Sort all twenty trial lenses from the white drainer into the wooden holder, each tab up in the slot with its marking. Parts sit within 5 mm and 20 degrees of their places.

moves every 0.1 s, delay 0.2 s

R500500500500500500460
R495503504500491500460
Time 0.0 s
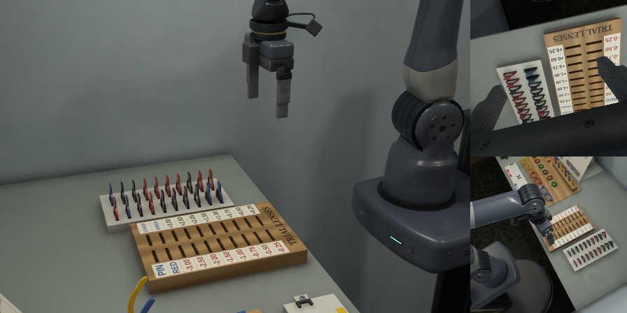C524 R518594511499600500541500409110e598516529

R488507511500478500460
R480512518500471500460
R474518524500468500460
R470523526500467500460
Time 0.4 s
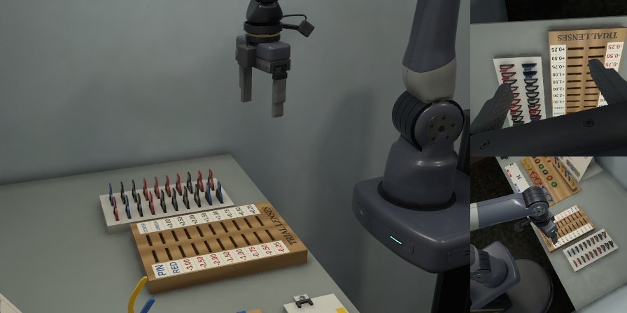C524 R513597515499600500564500423083e593516528

R470525526500467501460
R472527525500467501460
R474529524500468501460
R476534521500468501466
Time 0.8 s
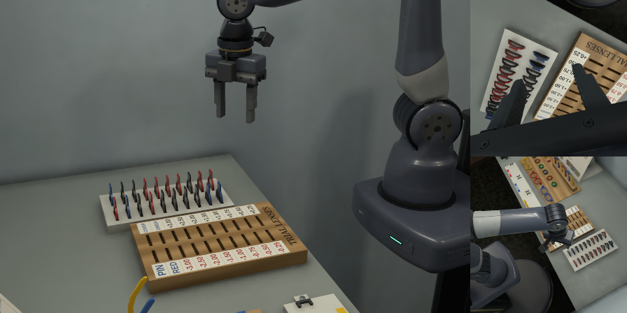C524 R500608526499600500593500463047e579518529

R479536518501468501500
R485537514501467501500
R490536510500467500500
R495531506500476500500
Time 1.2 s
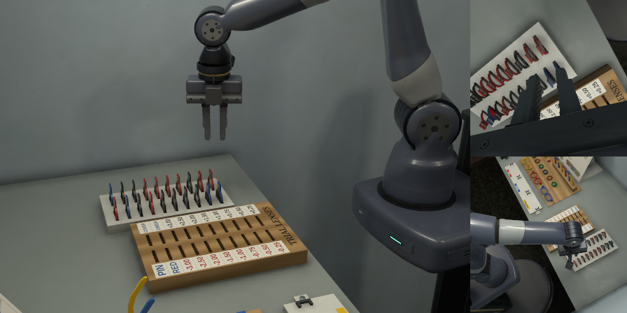C524 R491624535499600500599501512013e564523531

R497524503
R500514501
R500505500500500501500
hold
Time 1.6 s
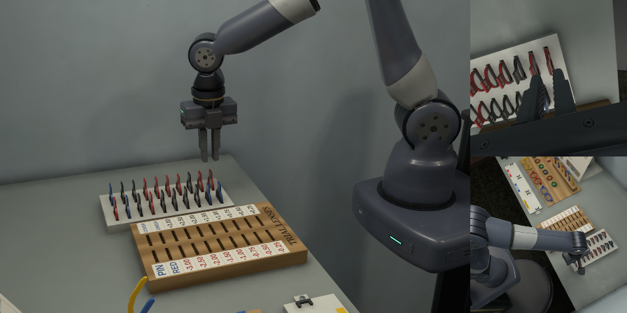C524 R489634536500600500595500532013e557527532

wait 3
R501499500
hold
hold
R501501500
R502507500
R502514500501500500500
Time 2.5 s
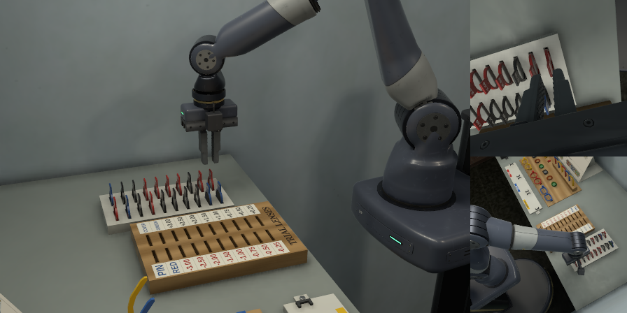C524 R489635536499600500595501533013e558527532

R501517500
R501515500
R501510501
R501506501
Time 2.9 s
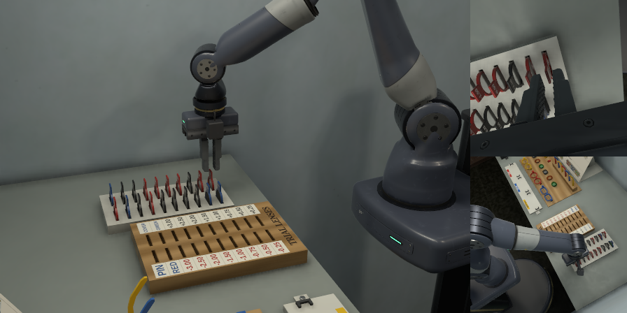C524 R489641536499600500595501533013e554528532

hold
hold
R500499500500500501487
hold
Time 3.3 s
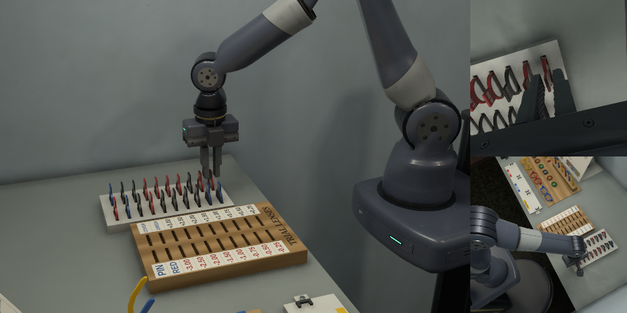C524 R489643536499600500595501533013e553529532

hold
hold
R500498500
R500489500
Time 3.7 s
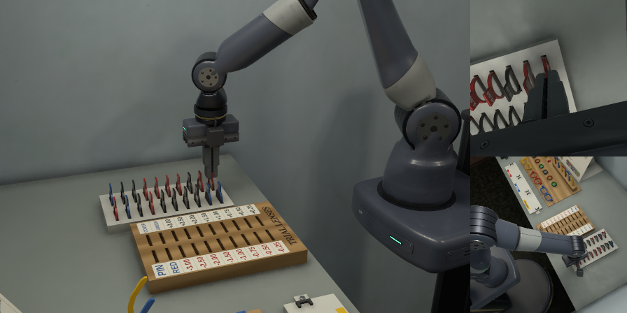C524 R489643536498600500595501533002e554529532

R501478500
R501469499
R501466495
R504470481
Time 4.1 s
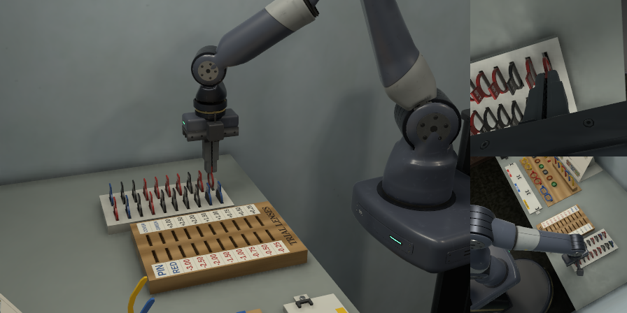C524 R489637536498600500595502533002e558526532

R508478467
R510488458
R510496455
R510500453
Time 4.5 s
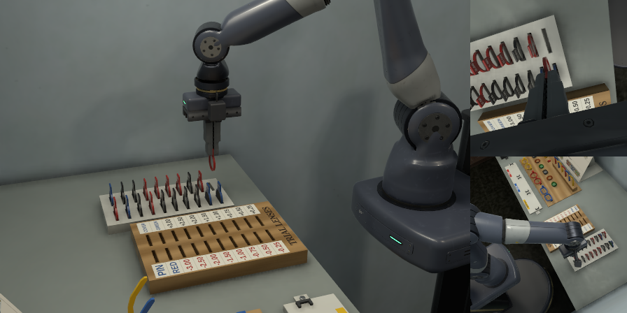C524 R491625526498600501595502533002e565523527

R510500453
R511500453
R511499453
R510499454
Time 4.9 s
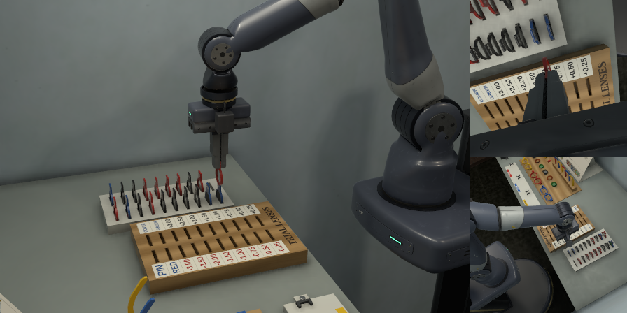C524 R496625505498600501595501533002e567523521

R510501454
R509506459
R508512465
R505519478
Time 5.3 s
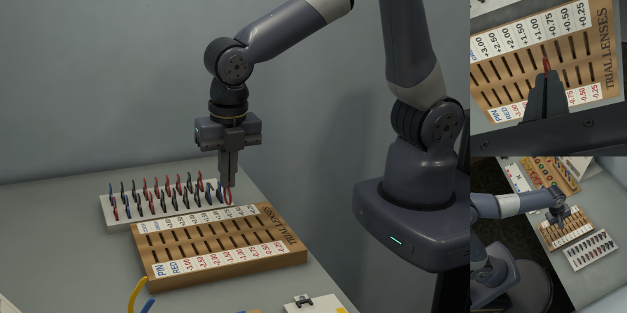C524 R500625485498600501595501533002e567524513

R502523491
R501515499
hold
R501499501
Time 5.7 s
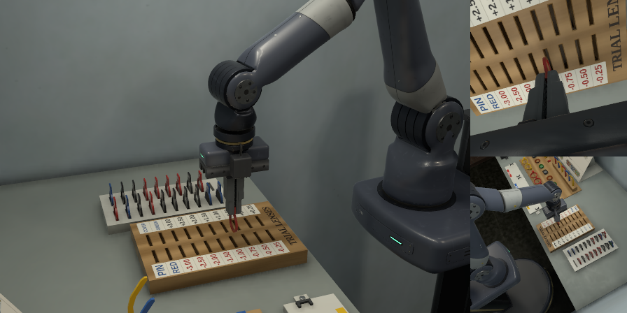C524 R502634476499600500595501533002e563526509

hold
R500500501
R500503500
R499506500499500499500
